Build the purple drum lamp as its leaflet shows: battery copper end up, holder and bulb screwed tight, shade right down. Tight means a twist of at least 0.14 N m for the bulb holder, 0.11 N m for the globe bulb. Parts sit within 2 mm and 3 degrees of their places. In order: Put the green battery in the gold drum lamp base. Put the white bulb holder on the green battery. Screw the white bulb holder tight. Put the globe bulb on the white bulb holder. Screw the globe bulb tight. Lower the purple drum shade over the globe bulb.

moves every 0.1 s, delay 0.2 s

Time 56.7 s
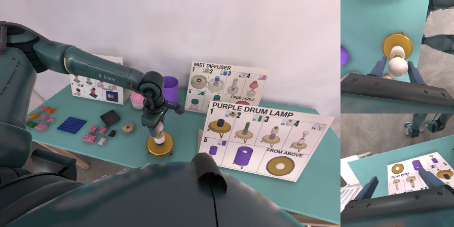C548 R604558266500600499403500525110e632532203 L488603317500600500465500406056e416526320 E514549

L500500500500442500500e500499500
Re500502501 L500500500500443500500
L500500500500442500500
L500500500500442500500e502499500
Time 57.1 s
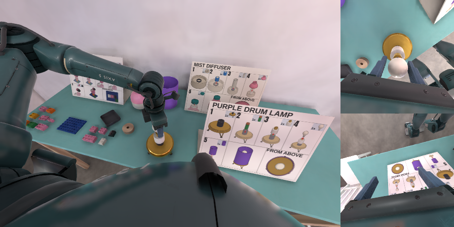C548 R604558266500600499403500525110e631531202 L487603317500600500546500411056e415526320 E514549

Re500500500 L500500500500442500500
L500500500500446500500
L500500500500465501500
L500499500500486501500
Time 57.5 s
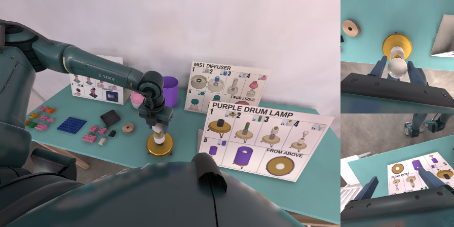C548 R604558266500600499403500525110e631531202 L488603317500600500597500474056e415526320 E514549

hold
L500500500500500500493
hold
L500500500500501500493
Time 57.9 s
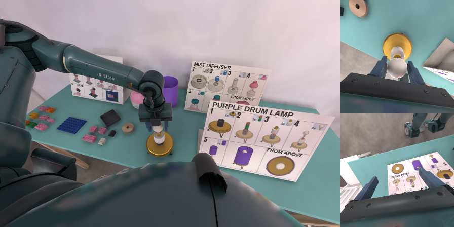C548 R604558266500600499403500525110e631531203 L487603317499600500600501505056e416525320 E514549

L500500500500501500493
hold
L500500500500500500493
hold
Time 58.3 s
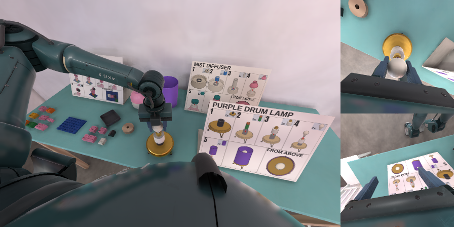C548 R604558266500600499403500525110e631531203 L487603317500600500600500505044e416525320 E514549

L500500500500500500493
L500500500500503500504
L500500500500522499500
L500500500500543499500e499498499
L500501500500554500500
L500501500500556500500
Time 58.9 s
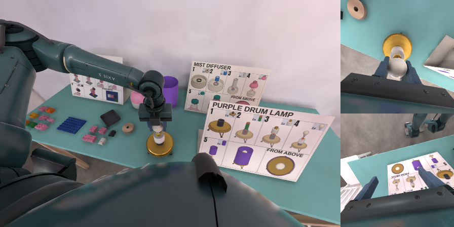C548 R604558266500600499403500525110e631531203 L487603317500600500600500493044e415526320 E514549

L499501500500556499500
L499501500500556499500e498499499
L499501500500556500500
L499501500500556500500
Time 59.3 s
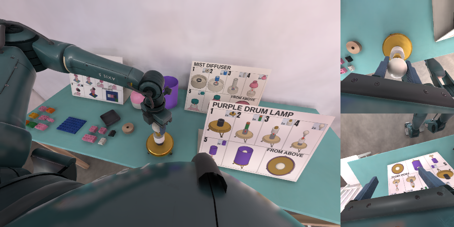C548 R604558266500600499403500525110e632532203 L488602317500600500565500424044e415526320 E514549

L499501500500556500500
L499501500500556500500e500500500
L499501501500557501500
L499501501500557501500
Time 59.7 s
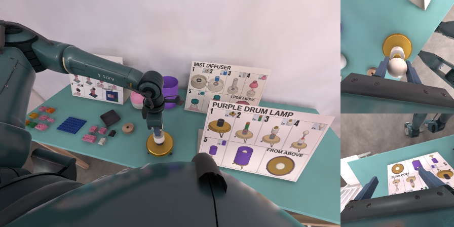C548 R604558266500600499403500525110e631531203 L488603317500600500490500401044e415526320 E514549

L499501501500557500500
L499501501500555500500e501500500
Re500501501 L500501502500555500500
L500501502500557500500
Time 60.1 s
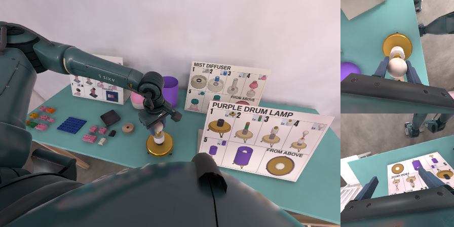C548 R604558266500600499403500525110e631531202 L488603317500600500420500440044e415527320 E514549

L500501502500556500500e501501500
L500501502500556500500
L500501502500556500500
L500501502500556500500e501499500
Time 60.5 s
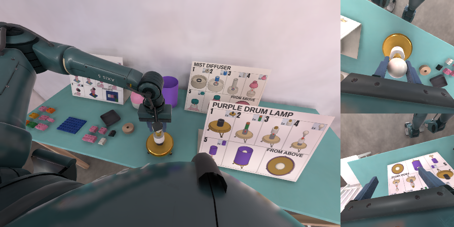C548 R604558266500600499403500525110e631531202 L487603317500600500401500516044e415526320 E514549

L501501502500556500500
L501501502500552500500
L501501501500534500500
hold
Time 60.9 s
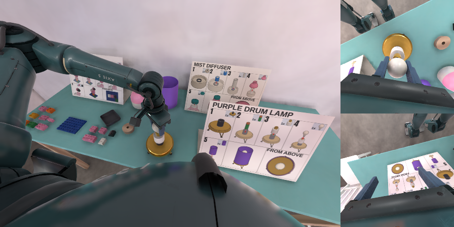C548 R604558266500600499403500525110e631531203 L487603317500600500443500582044e415526320 E514549

L501501501501502499500
hold
hold
L501501501500499500511
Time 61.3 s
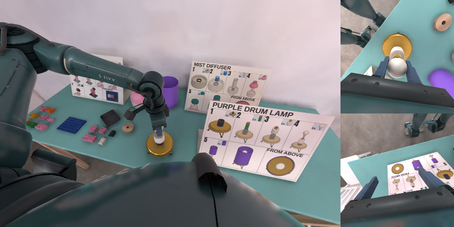C548 R604558266500600499403500525110e632531202 L487603317500600500470500596044e415527320 E514549

hold
hold
hold
L500500500500496500500
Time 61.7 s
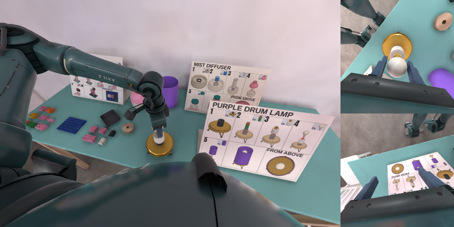C548 R604558266500600499403500525110e631531202 L488603317500600500470500595055e415527320 E514549

L500500500500477500500e501497500
L500499500500456500500
L500499500500445500500
L500500500500442500500e500500500
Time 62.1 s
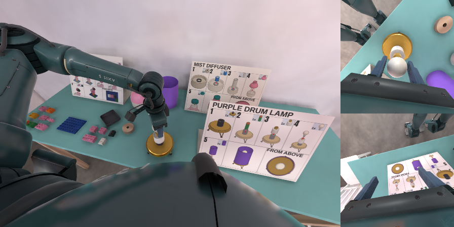C548 R604558266500600499403500525110e631531202 L488603317500600500458500591055e415527320 E514549

L500500500500442500500
L500500500500442500500
L500500500500442500500e500498500
Re501504502 L500500500500442500500
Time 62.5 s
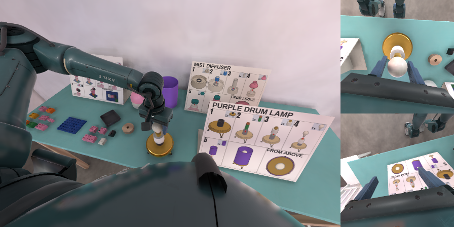C548 R604558266500600499403500525110e631531202 L488603317500600500405500532055e415527320 E514549

L500500500500443500500
L500500500500442500500
L500500500500442500500e500499500
L500500500500442500500
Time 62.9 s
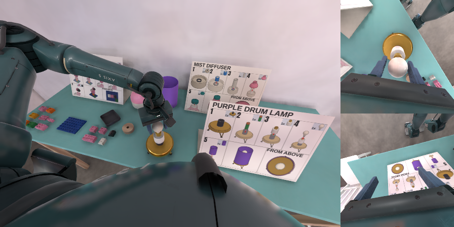C548 R604558266500600499403500525110e632532203 L488603317500600500413500451055e415526320 E514549

L500500500500442500500
L500500500500442500500e500498500
L500500500500442500500
L500499500500442500500
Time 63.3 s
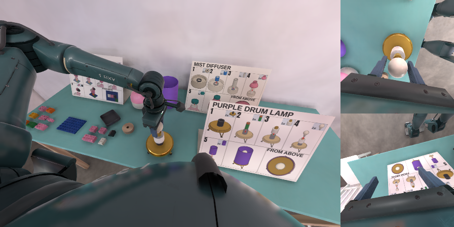C548 R604558266500600499403500525110e632532203 L487603317500600500477500403055e415526320 E514549

L500500500500442500500e500499500
L500500500500442500500
L500500500500442500500
L500500500500443500500e500499500
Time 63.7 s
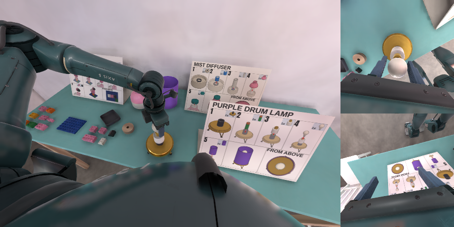C548 R604558266500600499403500525110e632532203 L487603317500600500557500418055e416526320 E514549

L500500500500442500500
L500500500500446500500
L500500500500465500500
L500500500500486500500
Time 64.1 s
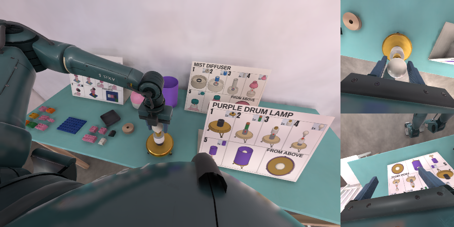C548 R604558266500600499403500525110e632531202 L488603317500600500599500487055e416526320 E514549

hold
L500500500500500500493
hold
hold
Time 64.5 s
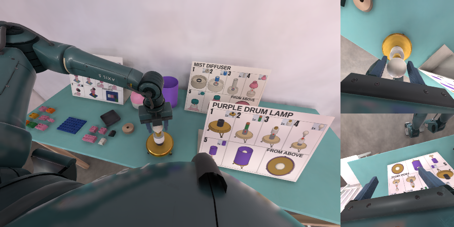C548 R604558266500600499403500525110e631531202 L487603317500600500598500519055e415526320 E514549

L500500500500501500493
hold
L500500500500500500493
hold
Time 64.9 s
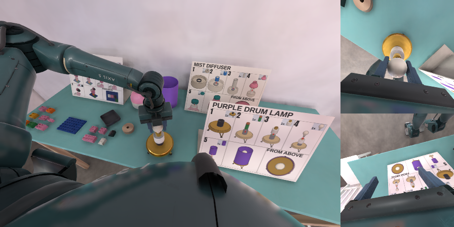C548 R604558266500600499403500525110e632531202 L487603317500600500598500518044e415526320 E514549

L501500500500500500493
L501500500500504500504
L501500500500523500500e502497500
L500500500500543500500
L500500500500553500500
